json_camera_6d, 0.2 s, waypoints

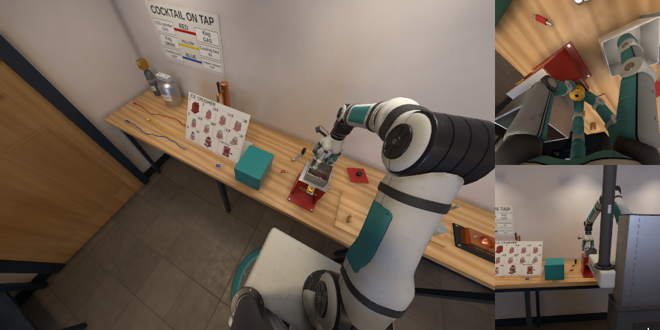R 366 -23 806, -7 65 76, 90 37 -24, 18, tips 0 -18 146, 91 -30 144, 11 13 145, -7 14 146, -89 -29 145. Base. Camera 840, 0 -55 -83
{"arm": {"position": [0.366, -0.023, 0.806], "rotation": [0.434, -0.665, 0.609, 0.899, 0.369, -0.237], "gripper": 0.018, "thumb": [0.000, -0.018, 0.146], "index": [0.091, -0.030, 0.144], "middle": [0.011, 0.013, 0.145], "ring": [-0.007, 0.014, 0.146], "little": [-0.089, -0.029, 0.145]}, "base": [0.000, 0.000, 0.000]}

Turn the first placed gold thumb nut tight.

{"arm": {"position": [0.367, -0.024, 0.805], "rotation": [0.435, -0.664, 0.608, 0.898, 0.369, -0.240], "gripper": 0.003, "thumb": [0.000, -0.017, 0.146], "index": [0.092, -0.030, 0.143], "middle": [0.011, 0.012, 0.145], "ring": [-0.007, 0.014, 0.146], "little": [-0.089, -0.029, 0.145]}, "base": [0.000, 0.000, 0.000]}
